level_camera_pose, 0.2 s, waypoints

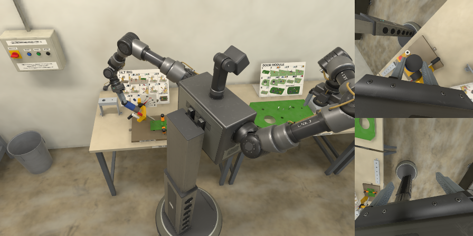R 649 689 739, 0 100 0, 52 0 -85, 110. L -341 1040 1180, 35 86 -37, -57 51 64, 41. Base. Camera 1341, 2 71 70, 100 -3 0
R662672435500600500552500415110 L415760545535586463443551564041 B500500500

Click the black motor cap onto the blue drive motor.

L416761545535586463443551564032
